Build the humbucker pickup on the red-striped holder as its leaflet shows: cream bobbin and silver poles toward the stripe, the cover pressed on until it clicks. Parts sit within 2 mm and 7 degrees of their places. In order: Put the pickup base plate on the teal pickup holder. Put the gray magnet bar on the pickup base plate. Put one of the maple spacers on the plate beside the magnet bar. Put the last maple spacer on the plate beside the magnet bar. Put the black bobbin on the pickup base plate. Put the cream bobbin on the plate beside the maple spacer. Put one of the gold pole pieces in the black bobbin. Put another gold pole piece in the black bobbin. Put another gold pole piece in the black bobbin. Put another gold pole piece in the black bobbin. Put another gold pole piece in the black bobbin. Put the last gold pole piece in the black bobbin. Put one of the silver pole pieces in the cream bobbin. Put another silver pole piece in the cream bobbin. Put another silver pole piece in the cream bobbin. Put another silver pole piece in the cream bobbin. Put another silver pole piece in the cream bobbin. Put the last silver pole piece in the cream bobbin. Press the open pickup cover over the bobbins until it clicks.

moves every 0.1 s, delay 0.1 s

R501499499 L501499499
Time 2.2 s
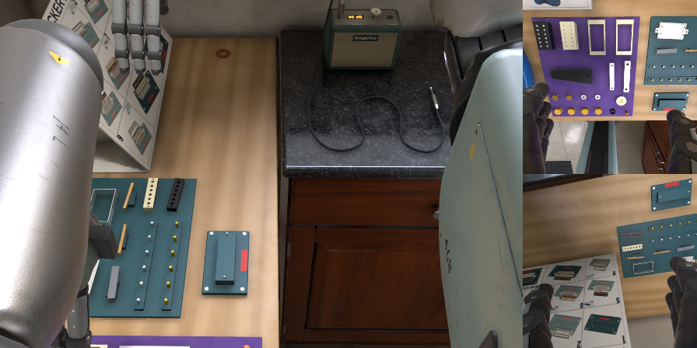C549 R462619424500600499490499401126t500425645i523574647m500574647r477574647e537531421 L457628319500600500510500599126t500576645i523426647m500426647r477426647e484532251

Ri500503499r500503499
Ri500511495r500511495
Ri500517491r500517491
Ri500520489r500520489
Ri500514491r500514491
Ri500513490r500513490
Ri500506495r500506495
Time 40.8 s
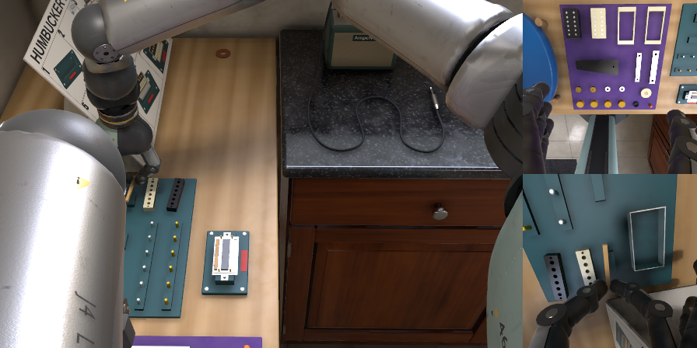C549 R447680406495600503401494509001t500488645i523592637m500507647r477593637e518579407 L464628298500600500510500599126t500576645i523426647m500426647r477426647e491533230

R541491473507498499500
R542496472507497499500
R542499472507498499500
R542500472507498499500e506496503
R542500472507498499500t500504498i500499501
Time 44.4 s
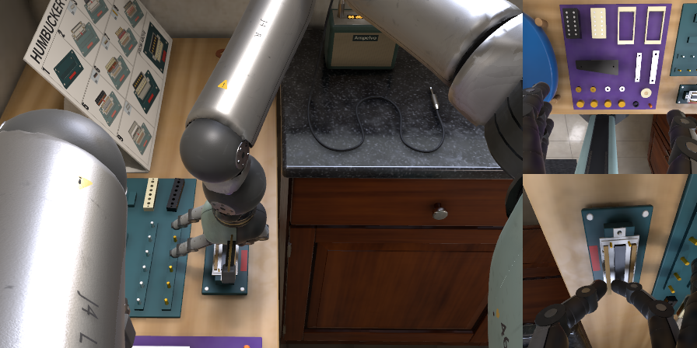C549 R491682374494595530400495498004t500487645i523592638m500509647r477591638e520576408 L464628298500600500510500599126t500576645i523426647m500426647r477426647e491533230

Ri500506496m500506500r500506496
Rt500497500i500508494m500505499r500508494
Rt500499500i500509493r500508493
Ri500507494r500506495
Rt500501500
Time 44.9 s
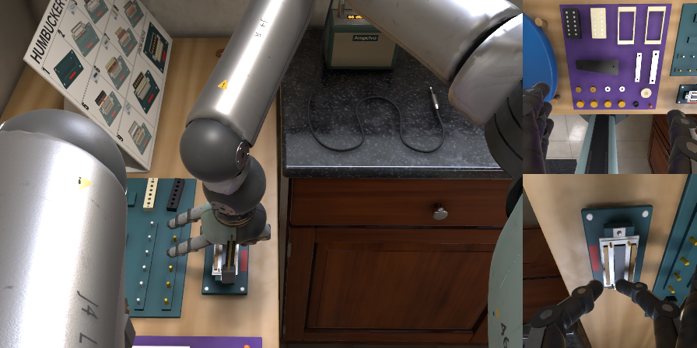C549 R491682374494595530400495498013t500483645i523597635m500514647r477598633e520576408 L464628298500600500510500599126t500576645i523426647m500426647r477426647e491533230

Ri500504496r500503498
R501498499
R501495499
R501491499r500501499
R501491499
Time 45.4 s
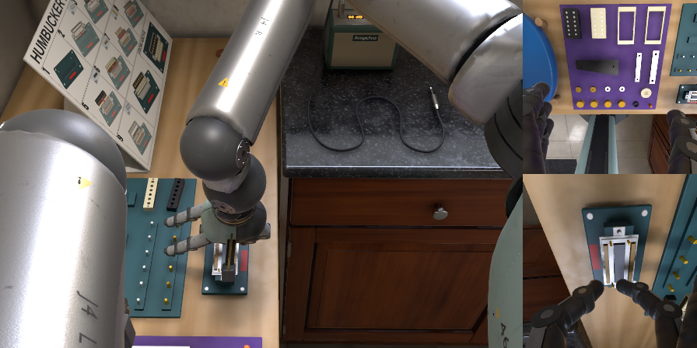C549 R491681374494595530400495498013t500484645i523599633m500515646r477601630e520575408 L464628298500600500510500599126t500576645i523426647m500426647r477426647e491533230

hold
hold
hold
R496499504499493498500t500496500m500503500
R492498509498487497500t500493500m500507500e511498507
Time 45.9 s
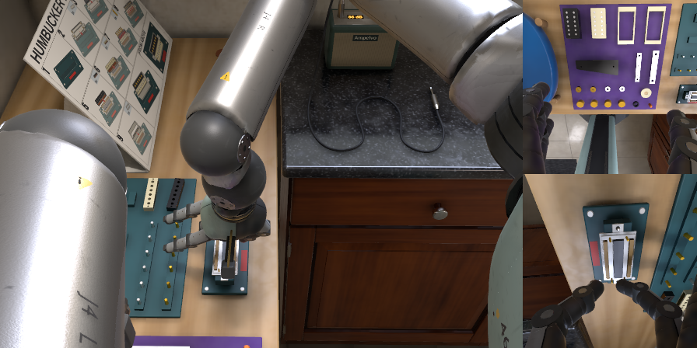C549 R490679374494595530400495497013t500484645i523599633m500515646r477601630e521574408 L464628298500600500510500599126t500576645i523426647m500426647r477426647e491533230

R490498512497484497500t500490500m500510500e516499511
R490499513497483498500t500488500m500512500e517501511
R489499513497483498500t500487500m500512500
R490498512498483497500t500487500m500512500
R490498512498483497500t500487500m500512500
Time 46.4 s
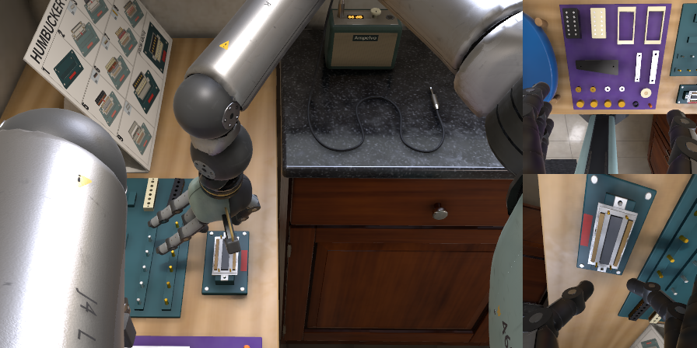C549 R484679381492597523406499467040t500470645i523599633m500529647r477601630e529574414 L464628298500600500510500599126t500576645i523426647m500426647r477426647e491532230

R489499512497483497500t500487500m500512500
R489499512497483497500t500487500m500512500
R489499513497483497500m500509500
R489499513497483497500m500506500
R490498512498483498500
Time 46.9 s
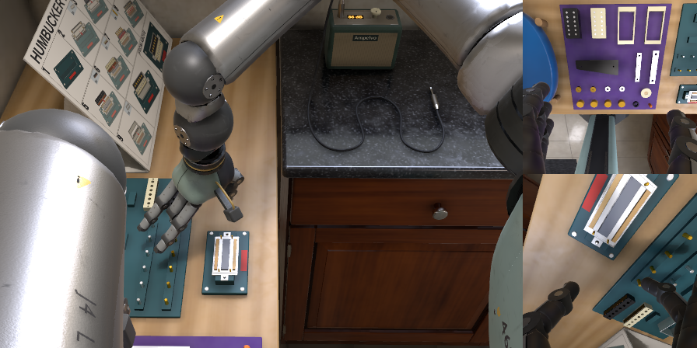C549 R478679388492599514421502438072t500455645i523599633m500544647r477601630e536575417 L464628298500600500510500599126t500576645i523426647m500426647r477426647e491532230

R489498512498483498500e505505503
R489499513497483497500
R490500513497483497500
R490499512498483497500
R490500512498483497500
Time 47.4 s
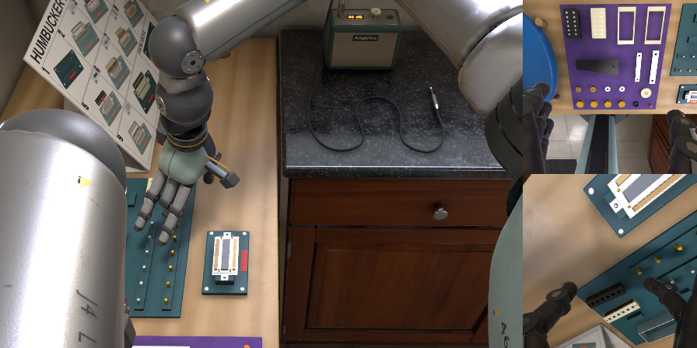C549 R472679396493600507446502416075t500453645i523599633m500546647r477601630e538577418 L464628298500600500510500599126t500576645i523426647m500426647r477426647e491532230

R489501512497483497500
R489502512497483497500
R489503512498483497500
R490503511498483497500e487505494
R492503509498486498500
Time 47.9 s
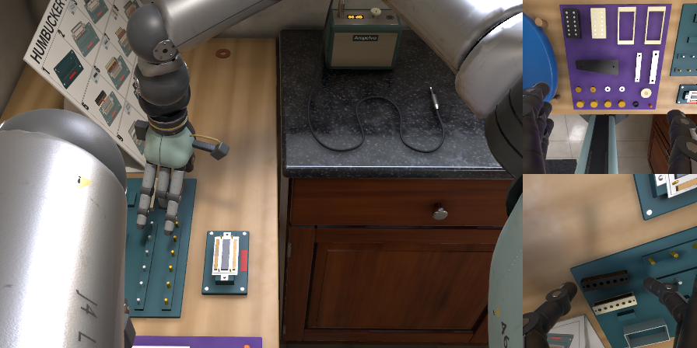C549 R465680402498600500475500403075t500453645i523599633m500546647r477601630e533577416 L464628298500600500510500599126t500576645i523426647m500426647r477426647e491532230

R496501505499492499500
R500500501500497500500
R501499499
hold
R501499499
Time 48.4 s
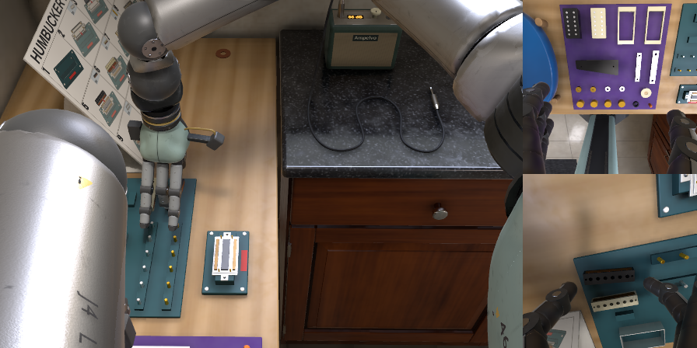C549 R464681405499600499486499401075t500453645i523599633m500546647r477601630e531578415 L464628298500600500510500599126t500576645i523426647m500426647r477426647e491533230

R500504499
R500510499500499500500
R500512499
R500510499t500501500m500498500
R501506500t500504500m500495500
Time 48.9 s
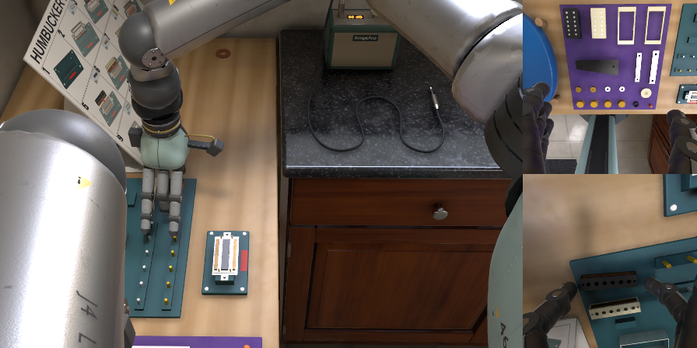C549 R463686404500600498487498401075t500453645i523599633m500546647r477601630e530580415 L464628298500600500510500599126t500576645i523426647m500426647r477426647e491533230

R501503499
R501501499m500495500
Rt500504500
Rt500502500i500503497m500496500r500501499
Rt500505499i500501499m500491499r500498502
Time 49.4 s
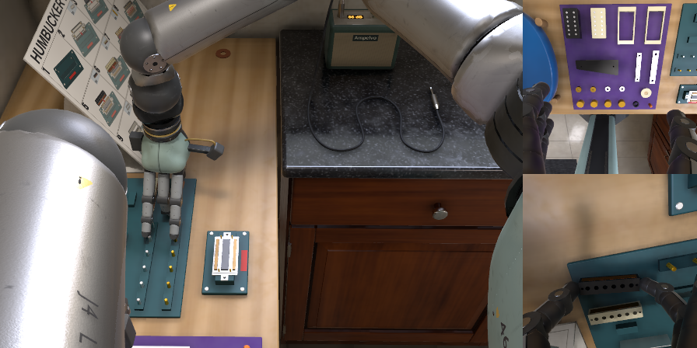C549 R463688405500600499487498401067t500456645i523599633m500541647r477601630e529581414 L464628298500600500510500599126t500576645i523426647m500426647r477426647e491533230

Ri500498502r500495504
R501498499t500506499i500496503m500491499r500494505
R501493499i500496503m500491499r500494505
R502488498i500495503r500494504
R506481492i500495503r500496503
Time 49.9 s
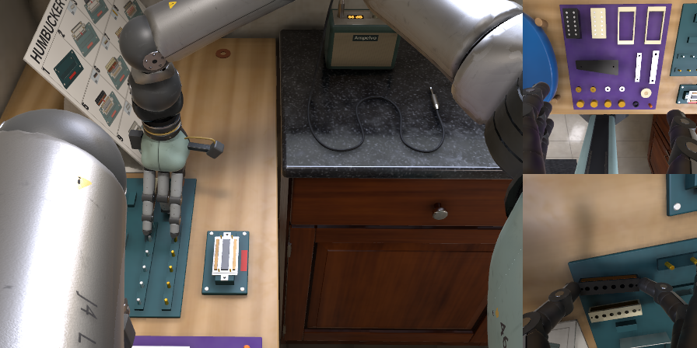C549 R463686405500600498487498401065t500457645i523594636m500540646r477595636e529581414 L464628298500600500510500599126t500576645i523426647m500426647r477426647e491533230

R511477484500498500500i500495504
R519482471500497500500i500493504r500496502
R526488460500496500500r500498501
R529494456500496499500i500498501r500498501
R528497455500496499500i500497501r500496502e500497500
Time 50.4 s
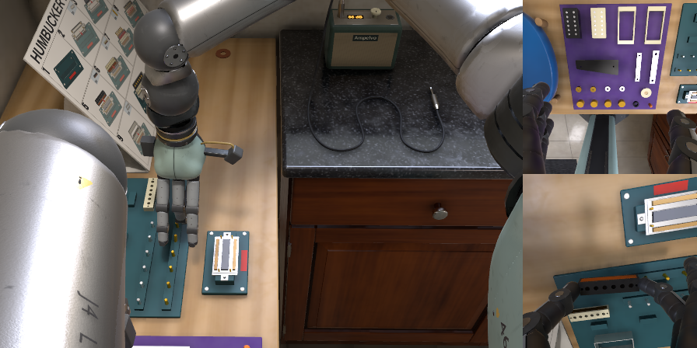C549 R472678391499600499492499400065t500457645i523585642m500540646r477589639e535578417 L464628298500600500510500599126t500576645i523426647m500426647r477426647e491533230

R527500458500496500500e497497498
R525501462500496500500
R520502471i500498501r500496502
R513502481499499500500
R507501490499499500500
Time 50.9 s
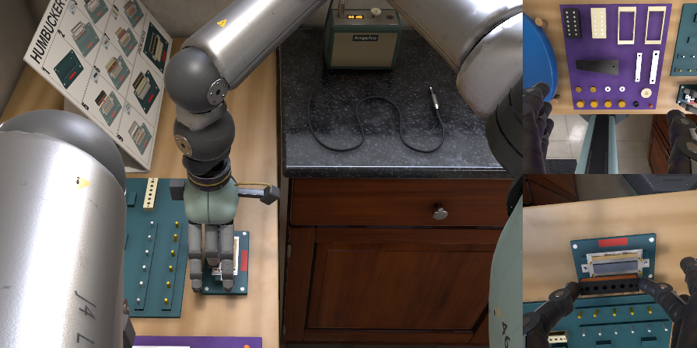C549 R485679372500600499497499400065t500457645i523582643m500540646r477584642e535577417 L464628298500600500510500599126t500576645i523426647m500426647r477426647e491532230

hold
hold
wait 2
R501500499500499501500
R501501499500499502500
R500502499
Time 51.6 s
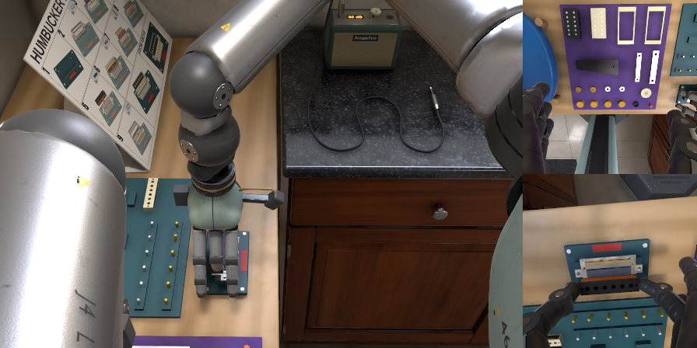C549 R485679370499600498499498400065t500457645i523582643m500540646r477583643e535578417 L464628298500600500510500599126t500576645i523426647m500426647r477426647e491532230

hold
R500501499
R500501499
R500501499
R500501499
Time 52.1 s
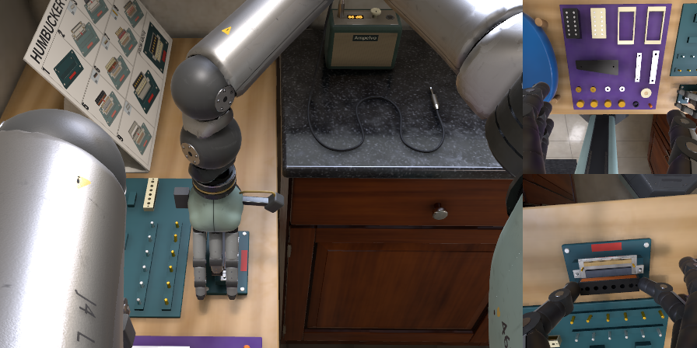C549 R485681370498600498499498400065t500457645i523582643m500540646r477583643e535579417 L464628298500600500510500599126t500576645i523426647m500426647r477426647e491532230

hold
R501500499
hold
hold
R501499499
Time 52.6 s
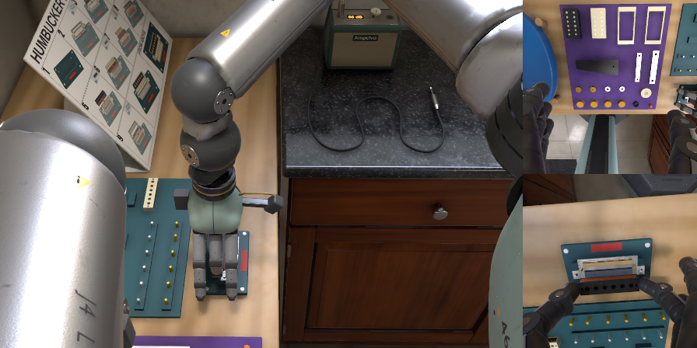C549 R485681370498600498499498400065t500457645i523582643m500540646r477583643e535579417 L464628298500600500510500599126t500576645i523426647m500426647r477426647e491532230

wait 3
R501500499
hold
R501500499t500504500m500493500
Rt500501500m500498500
Rt500499500m500501500
hold
Rt500499500m500501500
Rt500499500m500501500
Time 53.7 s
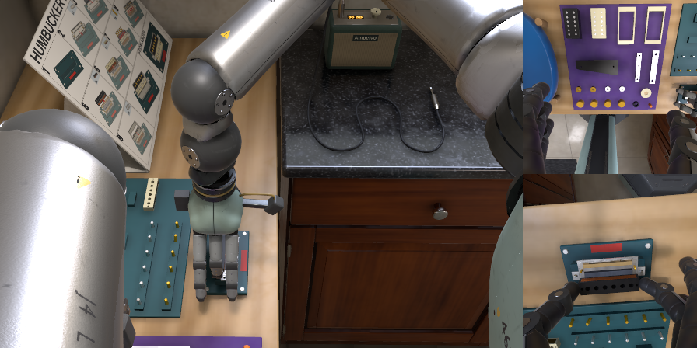C549 R485682370498600498499498400067t500456645i523582643m500541647r477583643e535579417 L464628298500600500510500599126t500576645i523426647m500426647r477426647e491532230

Rt500496500m500503500
Rt500495500i500507496m500505500r500506496
Rt500496500i500512493r500512493
Rt500498500i500513492r500513492
R500498499i500512492r500511492
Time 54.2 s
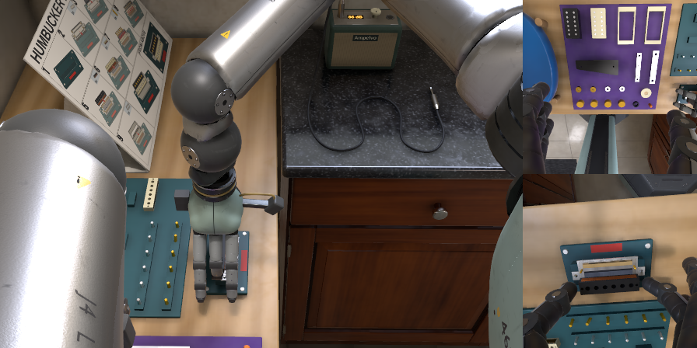C549 R485682370498600498499498400075t500452645i523587640m500545647r477587640e535579417 L464628298500600500510500599126t500576645i523426647m500426647r477426647e491532230

R500494499i500510492r500509493
R500489500
R494488507i500505496r500505496
R486490515
R477495524
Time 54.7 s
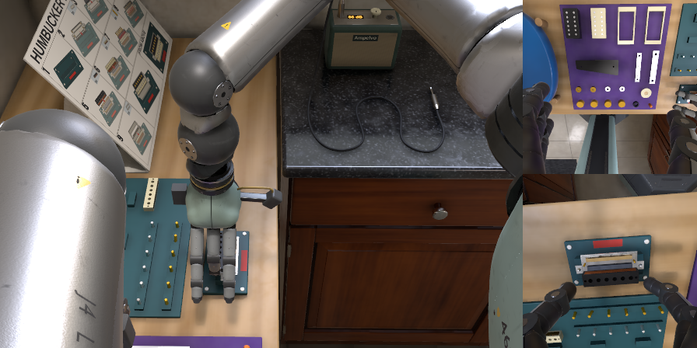C549 R484678372498600498499498400076t500452645i523601630m500546647r477601630e536578418 L464628298500600500510500599126t500576645i523426647m500426647r477426647e491532230

R470497531
R468498533500500499500e487496493
R468499533e484494491
R468499534
R469500533501501500500
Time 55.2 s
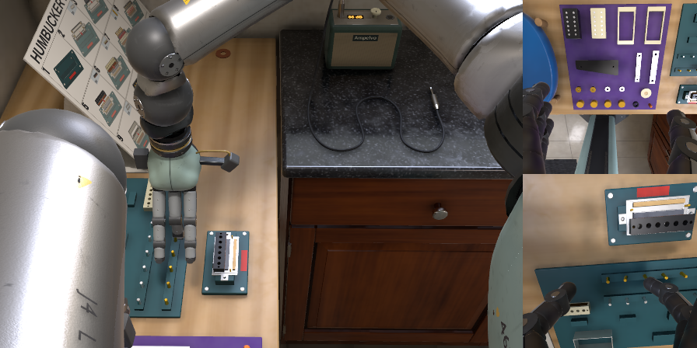C549 R468677388499600498499498400076t500452645i523603629m500546647r477602629e531576415 L464628298500600500510500599126t500576645i523426647m500426647r477426647e491533230

R473504529
R476507525501500500500
R483508518
R490506511
R496503505
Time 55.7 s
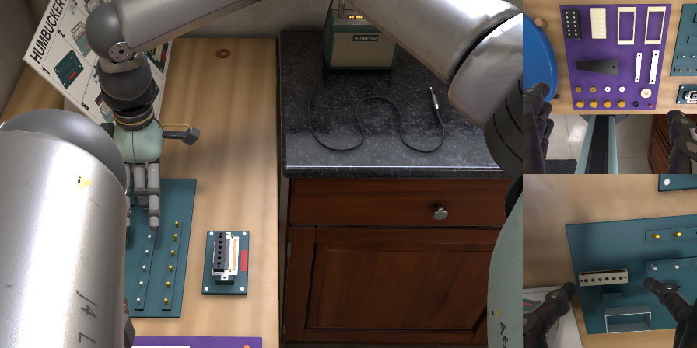C549 R453680403500600498499498400076t500452645i523603629m500546647r477602629e521578409 L464628298500600500510500599126t500576645i523426647m500426647r477426647e491533230

hold
hold
hold
R501505499
R501510499
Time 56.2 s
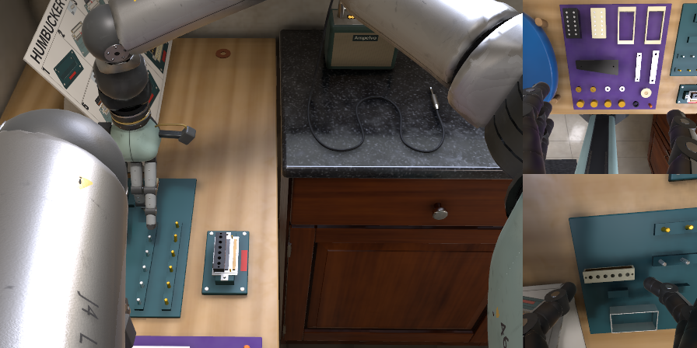C549 R452681405500600498498498400076t500452645i523603629m500546647r477602629e520579409 L464628298500600500510500599126t500576645i523426647m500426647r477426647e491532230

R502512499
R502510499t500501500m500498500
R501507498t500504500m500495500
R501503498
R501500499t500504500m500495500
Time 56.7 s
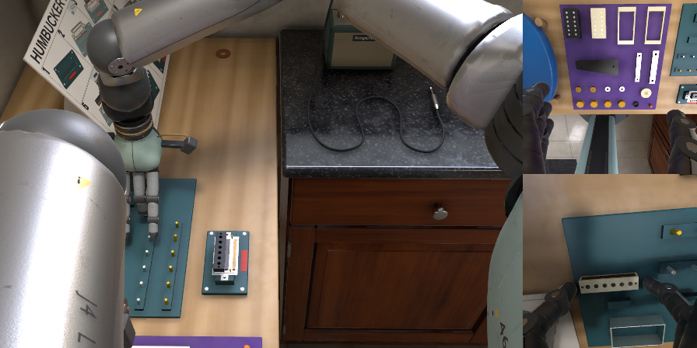C549 R452687405500600498498498400074t500453645i523603629m500545647r477602629e519582408 L464628298500600500510500599126t500576645i523426647m500426647r477426647e491533230

Rt500503500
Rt500501500m500497500
Rt500505500i500498502m500492499r500496503
Rt500506500i500494505m500491499r500494505
R501498499i500492506m500491499r500494505
R501493499t500507499i500493506r500494505
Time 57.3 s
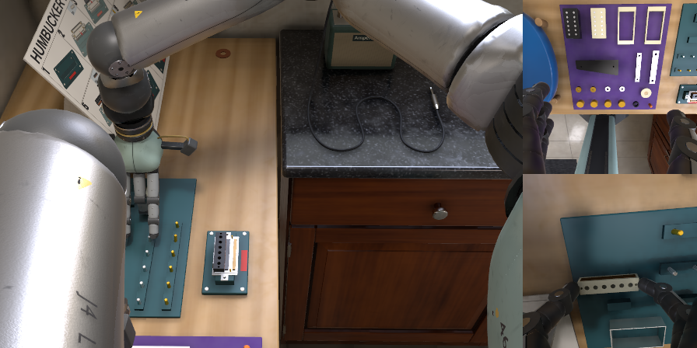C549 R452688405500600498498498400065t500456645i523599632m500539646r477598632e519582408 L464628298500600500510500599126t500576645i523426647m500426647r477426647e491533230

R502487498i500494505m500491499r500494505
R507481493i500493505r500493505
R514477487i500496503r500493504
R524479478t500506500i500499501r500496502e515488509
R533485469i500499501r500496502
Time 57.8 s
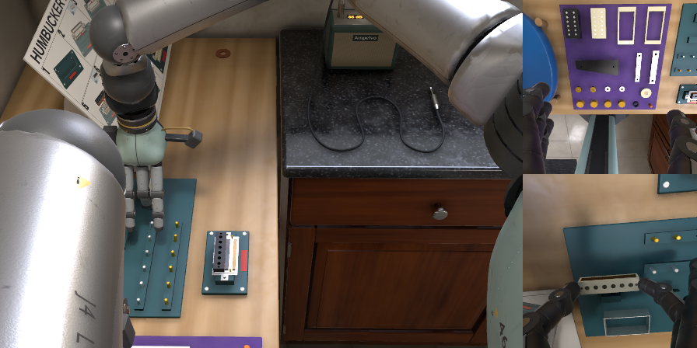C549 R456679401499600499498499400064t500457645i523591639m500539646r477589640e523578411 L464628298500600500510500599126t500576645i523426647m500426647r477426647e491533230

R538493464i500500499r500494503
R539498464
R539499464
R538499464
R536500467
